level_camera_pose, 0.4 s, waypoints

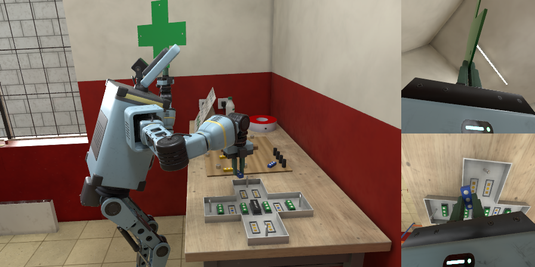R 129 527 1067, 1 100 0, 94 -1 34, 19. L -227 158 1843, 5 -100 6, -57 -8 -82, 4. Base. Camera 635, -1 32 95, 100 5 0
R532632517501600500594499534019 L443540711505400506443492418004 B500500500

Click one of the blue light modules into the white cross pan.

R525634494500600499599500510000 L443539711505400506443492418000
